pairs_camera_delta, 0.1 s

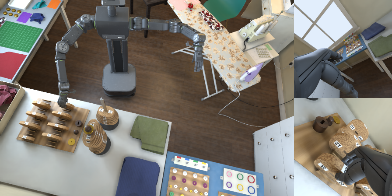R -684 53 1544, -19 30 94, -23 91 -33, 17, tips 13 23 104, 17 53 105, 4 53 105, -11 53 102, -23 51 91. L 356 -242 1381, -7 60 80, -9 -80 59, 81, tips 13 10 103, 18 -89 104, 3 -90 105, -11 -90 102, -24 -88 86. Base. Camera 1569, 8 -42 -90

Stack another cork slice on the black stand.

R: position x=+4 y=-10 z=-21 rotation rx=-0.3 ry=+1.2 rz=+0.5 grip=-15 thumb thumb_x=+2 thumb_y=+21 thumb_z=-7 index index_x=+0 index_y=-10 index_z=-3 middle middle_x=+0 middle_y=-5 middle_z=-2 ring ring_x=+0 ring_y=-3 ring_z=-1 little little_x=+0 little_y=-1 little_z=+0 | L: position x=+0 y=+0 z=+0 rotation rx=-0.1 ry=+0.0 rz=+0.0 | base forward=+0 left=+0 turn_left=+0.0
